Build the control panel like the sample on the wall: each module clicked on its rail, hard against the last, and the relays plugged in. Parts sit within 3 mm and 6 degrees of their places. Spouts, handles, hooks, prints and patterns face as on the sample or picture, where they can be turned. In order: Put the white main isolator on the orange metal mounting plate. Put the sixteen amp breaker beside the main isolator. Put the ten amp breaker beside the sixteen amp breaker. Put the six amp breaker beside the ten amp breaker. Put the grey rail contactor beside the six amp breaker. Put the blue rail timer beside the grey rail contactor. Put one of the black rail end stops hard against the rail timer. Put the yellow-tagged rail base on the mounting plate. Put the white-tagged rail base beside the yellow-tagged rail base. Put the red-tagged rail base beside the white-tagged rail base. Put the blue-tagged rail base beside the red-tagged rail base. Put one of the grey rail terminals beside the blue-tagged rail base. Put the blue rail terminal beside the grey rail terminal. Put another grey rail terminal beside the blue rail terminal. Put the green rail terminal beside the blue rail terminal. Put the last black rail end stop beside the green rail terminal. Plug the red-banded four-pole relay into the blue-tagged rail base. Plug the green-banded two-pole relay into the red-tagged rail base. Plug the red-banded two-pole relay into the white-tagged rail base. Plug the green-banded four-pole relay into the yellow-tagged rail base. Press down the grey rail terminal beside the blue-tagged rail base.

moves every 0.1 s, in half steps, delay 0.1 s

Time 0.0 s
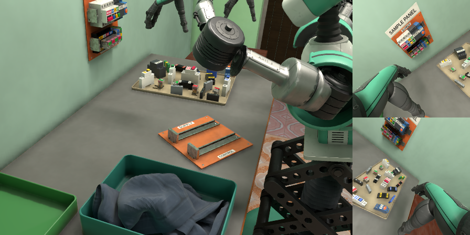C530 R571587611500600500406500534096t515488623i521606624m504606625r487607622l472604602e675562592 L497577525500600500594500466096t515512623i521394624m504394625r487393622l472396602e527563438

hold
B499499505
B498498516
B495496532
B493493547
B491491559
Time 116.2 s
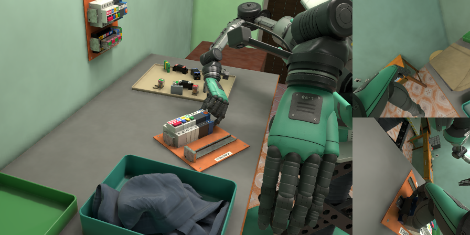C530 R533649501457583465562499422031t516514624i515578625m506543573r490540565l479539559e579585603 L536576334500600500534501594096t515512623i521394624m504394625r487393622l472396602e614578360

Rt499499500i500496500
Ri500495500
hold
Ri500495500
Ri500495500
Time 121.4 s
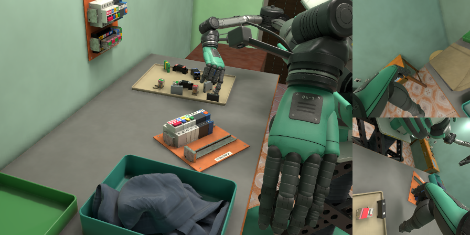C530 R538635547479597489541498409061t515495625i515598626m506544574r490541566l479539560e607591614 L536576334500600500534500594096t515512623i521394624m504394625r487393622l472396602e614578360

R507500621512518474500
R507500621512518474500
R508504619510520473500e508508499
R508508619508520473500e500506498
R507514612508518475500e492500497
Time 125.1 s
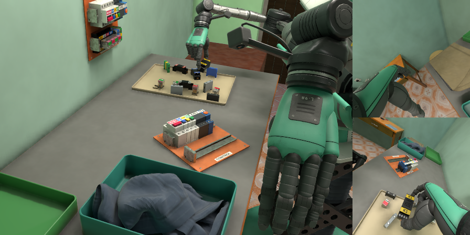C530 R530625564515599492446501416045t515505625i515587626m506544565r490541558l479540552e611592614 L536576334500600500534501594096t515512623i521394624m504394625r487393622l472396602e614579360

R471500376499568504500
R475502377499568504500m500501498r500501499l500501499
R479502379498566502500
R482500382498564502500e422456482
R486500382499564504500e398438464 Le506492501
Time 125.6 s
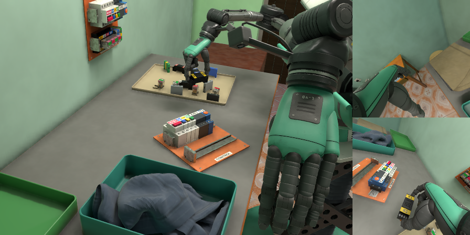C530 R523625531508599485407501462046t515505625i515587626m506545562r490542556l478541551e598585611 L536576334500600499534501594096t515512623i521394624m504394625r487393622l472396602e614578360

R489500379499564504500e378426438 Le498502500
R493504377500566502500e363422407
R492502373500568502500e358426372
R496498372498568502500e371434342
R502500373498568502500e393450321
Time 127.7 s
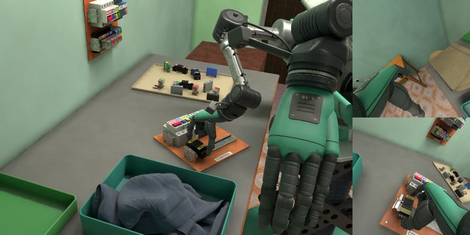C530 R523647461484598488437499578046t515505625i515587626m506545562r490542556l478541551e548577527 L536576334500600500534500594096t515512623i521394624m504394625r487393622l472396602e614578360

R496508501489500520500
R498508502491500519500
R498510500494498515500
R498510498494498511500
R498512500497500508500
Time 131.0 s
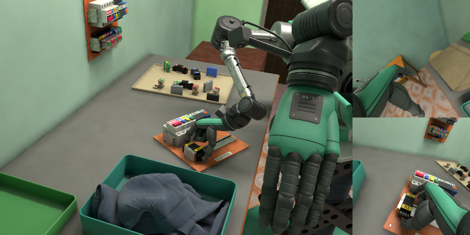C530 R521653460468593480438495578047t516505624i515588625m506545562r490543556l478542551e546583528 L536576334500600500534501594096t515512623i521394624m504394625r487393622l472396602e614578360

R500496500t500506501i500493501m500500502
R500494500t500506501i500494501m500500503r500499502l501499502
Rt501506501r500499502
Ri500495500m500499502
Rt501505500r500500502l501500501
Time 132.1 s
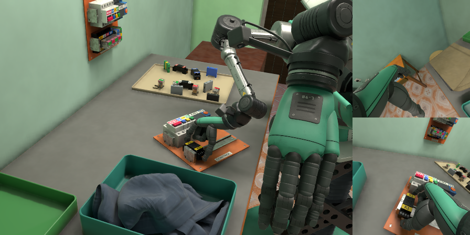C530 R521651460468593480438495578047t516504624i515588625m506544566r490542559l479541554e547582528 L536576334500600500534501594096t515512623i521394624m504394625r487393622l472396602e614578360

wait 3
R500498500m500500499
R500494500t501508500r500501499
R500494500
R500494500
hold
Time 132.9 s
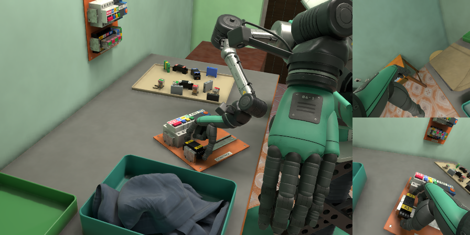C530 R521650460468593480438495578047t517504624i515588625m506544565r490543558l478541553e547582529 L536576334500600500534501594096t515512623i521394624m504394625r487393622l472396602e614578360

hold
R500498500
hold
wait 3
R502504498505500507500
R505506497508500513500e504510476
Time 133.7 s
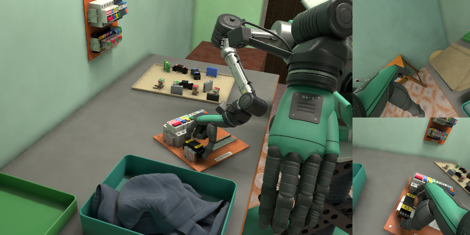C530 R521650460466592482438493578047t517504624i515588625m506544565r490543558l478541553e547581528 L536576334500600499534501594096t515512623i521394624m504394625r487393622l472396602e614578360

R505506495508500515500e501520478
R503506496506500511500
R502512498e499522492
R500514500e500526500
R500516500e499528504
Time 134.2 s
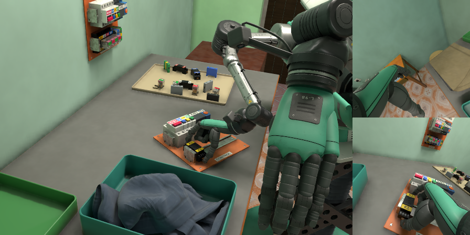C530 R522652460459590486439484577046t517505624i515588625m506544565r490543558l478541553e547587525 L536576334500600500534501594096t515512623i521394624m504394625r487393622l472396602e614578360

R498518500e500524502
R498518500502500500500e498518498
Rt497506500i500491500m500500499
hold
hold
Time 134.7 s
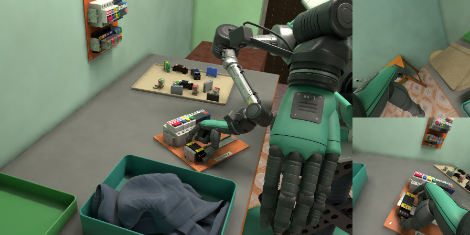C530 R522653460460590484438486577046t518505624i514588625m506544564r490543558l478541553e546589526 L536576334500600499534501594096t515512623i521394624m504394625r487393622l472396602e614578360

R496508497t497508501i501489500
R496500499t498512501i502485500r500500499l500501499e503512496
R496494499m500501499
R498490500t499515500i501484500r500500498
R500488498t501516500i501486500l500500499
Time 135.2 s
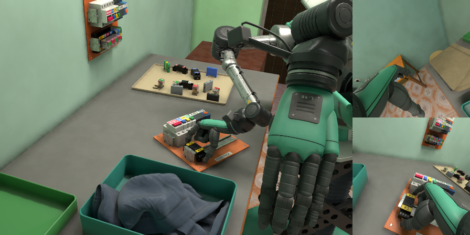C530 R521652460459590486438485577047t515504624i515587625m506545564r490543557l478542552e547590526 L536576334500600500534500594096t515512623i521394624m504394625r487393622l472396602e614578360

hold
R500496500
Rt503515499m500500499
hold
hold
hold
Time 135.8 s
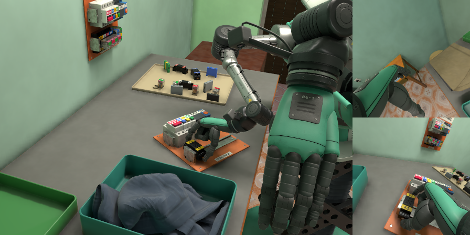C530 R521651460459590486439484577046t516505624i514587625m506545563r490543556l478542551e547590526 L536576334500600500534501594096t515512623i521394624m504394625r487393622l472396602e614578360

hold
R500504500495498505500
R502508500491498509500
R500512500
R498516500
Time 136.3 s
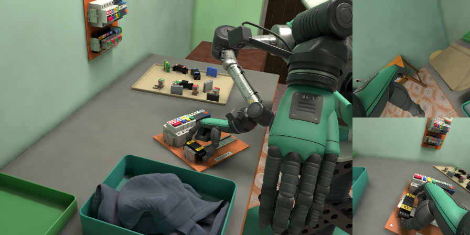C530 R522652460456588482438485577046t517505624i514587625m506545562r490543556l478542551e546591527 L536576334500600500534501594096t515512623i521394624m504394625r487393622l472396602e614578360

R498514498
R498516498t503514500i501485499
hold
hold
hold
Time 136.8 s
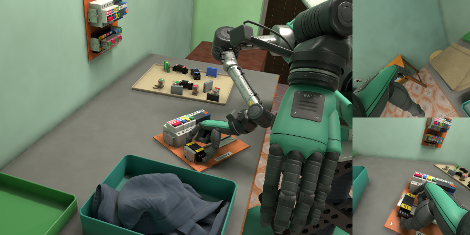C530 R522653460456588481438486577046t519506624i513588625m506545562r490543556l478542551e546592528 L537576334500600499534501594096t515512623i521394624m504394625r487393622l472396602e614578360

hold
Rt500517500i502481499m500500501
Rt500528498i503471497r500500501l501500501
Rt500533496i504466495l501500500
R496514497t500534495i504465494r500501500
R496518499
R496522499m500500499
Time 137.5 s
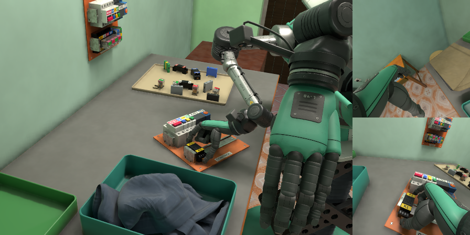C530 R522653459456588480438486577045t519507624i513587625m506545563r490543556l478542551e546592528 L537576334500600499534501594096t515512623i521394624m504394625r487393622l472396602e614578360

R496528499t499533495i505465494
R496536497e502526488
R494542497e504536488
R492546497e504538488
R492546497
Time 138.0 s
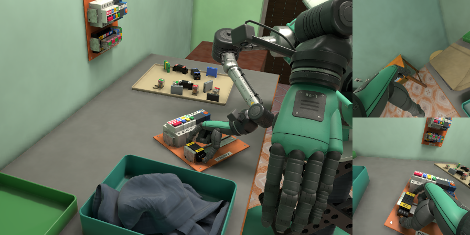C530 R522654460456587479438487577044t523508624i514589625m506545562r490543556l479542551e546595529 L537576335499600499534501594096t515512623i521394624m504394625r487393622l472396602e614578360

R494504497500500498500
hold
hold
hold
hold
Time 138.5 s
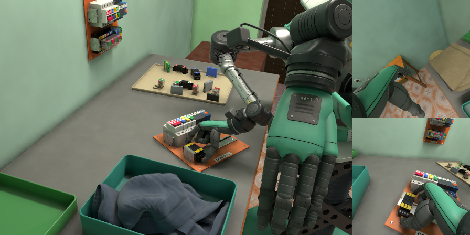C530 R522654459457587477437490577044t520508624i514589625m506545562r490543556l479542551e546596530 L536576334500600500534500594096t515512623i521394624m504394625r487393622l472396602e614578360

hold
Rt497524498i503471497
Rt496518499i502477499
Rt496514500i502481500
R500508498t496511500i502484500
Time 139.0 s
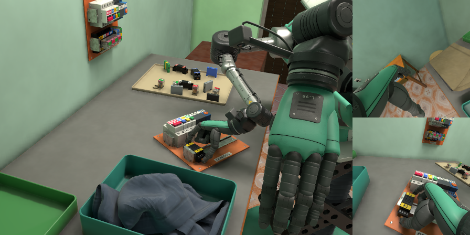C530 R522653460457587477437489577045t520507624i514589625m506545562r490543556l479542551e546595530 L536576334500600499534501594096t515512623i521394624m504394625r487393622l472396602e614578360

Rt496509500i502486500
R500506498t495508500i501488500
R500504498t495507500i501489500m500500501
R500502498t495506500r499499501l500500501
R502500498t496505500i501490500m500499502
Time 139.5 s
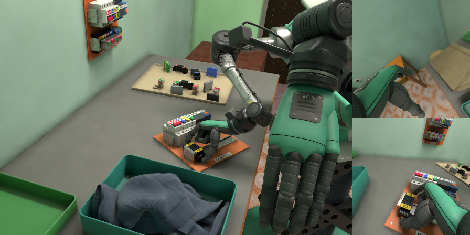C530 R521653459457587478438489577046t519507624i514589625m506545563r490543556l478542551e546595530 L536576334500600499534501594096t515512623i521394624m504394625r487393622l472396602e614578360

R502500498i501491500m500499502r500499502l500499502
Rt498506500m500499503
Rt498505500i501492500r500500502
Rt499505500m500500502l501500501
hold
R500500500t499506500r500499501
R500498500t500507500i501491500
R500496500m500500499r500500499
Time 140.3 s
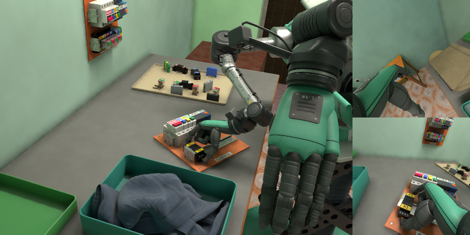C530 R522653459457588478437488577046t517505624i514588625m506544567r490541560l479541554e546595530 L536576334500600500534501594096t515512623i521394624m504394625r487393622l472396602e614578360

hold
R500496500l500500499
hold
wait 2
R500498500t501509500i500491500m500500499r500500499
R500494500t502509500e500490498
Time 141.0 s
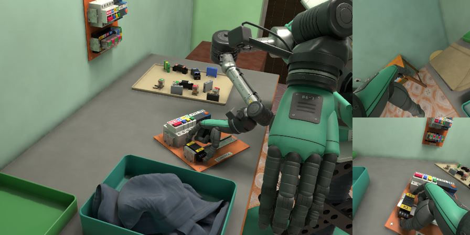C530 R522652459457588478437488577046t517505624i515588625m506544566r490542558l478541553e546595530 L536576334500600500534501594096t515512623i521394624m504394625r487393622l472396602e614578360

R500492500
R500494500
R500496500
hold
hold
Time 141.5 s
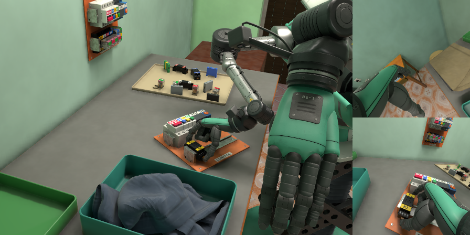C530 R522651459457588478437488577046t518505624i514588625m506544565r490542558l478541553e546593530 L536576334500600500534501594096t515512623i521394624m504394625r487393622l472396602e614578360

hold
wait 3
R500504502498502498500
R497508504495502493500
R498510502t501508501i501492501
R500510500
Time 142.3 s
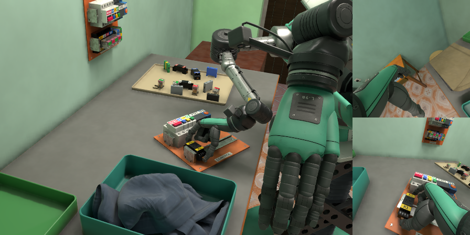C530 R522652460459588477438492578046t518505624i514588625m506544565r490542558l478541553e546594531 L536576334500600500534501594096t515512623i521394624m504394625r487393622l472396602e614578360

L500500500
R500502500t501508500
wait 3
Rt500506500i500495500m500500501r500500501
R500498500500500498500t500502500i500498500m500500501r500500501
R498492500503500494500t500499500i500501500m500500499r500500499
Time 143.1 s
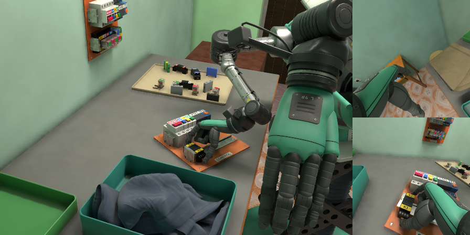C530 R522653460459588477438492578047t518504624i514588625m506544565r490542558l478541553e546595531 L536576334500600500534501594096t515512623i521394624m504394625r487393622l472396602e614578360

R496484497506502489500t500499500i500501500m500500499r500500499
R495476495511502483500t500498500i500502500
R495472495516502476500t500497500i500503500
R493472495519502467500t500496500i500504500e504474476
R491474494520502463500t500497500m500500503r500500502l500500502e505470468
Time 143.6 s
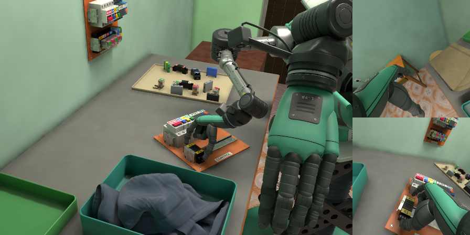C530 R521648459474596486438494578051t517501624i514591625m506544565r490542558l478541553e546591528 L536576334500600500534501594096t515512623i521394624m504394625r487393622l472396602e614578360

R491478493520502463500t499499500i501502500m500500506r500498503l500499504e508478465
R493484495519502467500t498500500m500500506r500499506
R496490497511500481500i501501500m500500506l500500503
Rr500500504l500500502
R500500500500500500500m500500503
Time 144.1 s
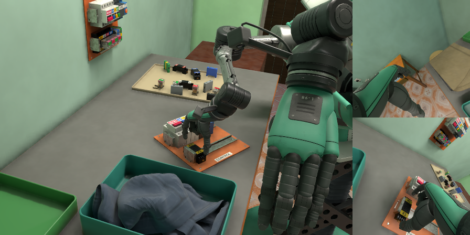C530 R520644458500600500438500578054t516500624i515594625m506544572r490540563l478540557e548588521 L536577334500600500534500594096t515512623i521394624m504394625r487393622l472396602e614578360

Rr500500502l501500501
Rl501500501
hold
Rt499503500i500497500l500499501
R500508500t499505500i500495500l500499501
R500518500500500498500i500495500
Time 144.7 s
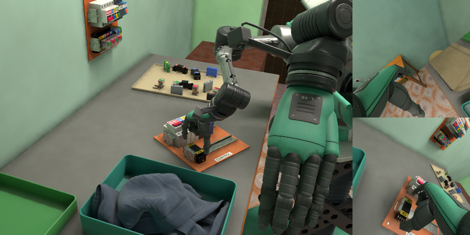C530 R520644458500600500438500578052t515501624i515592625m506544574r490540566l479539559e548588521 L536576334500600500534500594096t515512623i521394624m504394625r487393622l472396602e614578360

R500518498t500505500i500495500
R500512500t500505500i500495500
R500506500t500505500i500495500
Rt500504500i500495500
Rt500504500i500495500
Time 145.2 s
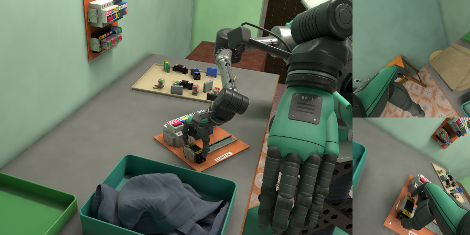C530 R520648458501600501438500578041t515508624i515584625m506544574r490540566l478539559e548590520 L536576334500600500534500594096t515512623i521394624m504394625r487393622l472396602e614578360

R500502500t500504500i500495500
R500506500t500504500i500495500
R502508500t500504500i500499500
R502514500
R500520500t500504500
